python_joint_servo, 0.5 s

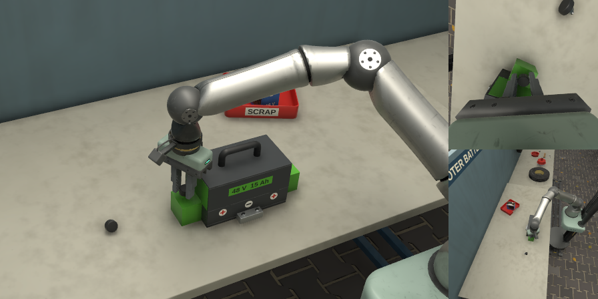R joints -15 58 59 77 -49 73 -45, 465 450 924, 0 0 -100, 86 51 0, 24. Torso joints 494. Camera -519 916 1918, 68 -39 -63, -45 -89 6
arm.servo_j([-0.258, 1.006, 1.032, 1.339, -0.860, 1.265, -0.783])
arm.gripper.move(0.024)
torso.move(0.494)

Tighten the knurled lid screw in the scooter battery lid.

arm.servo_j([-0.348, 0.918, 0.815, 1.320, -0.672, 1.181, 0.280])
arm.gripper.move(0.018)
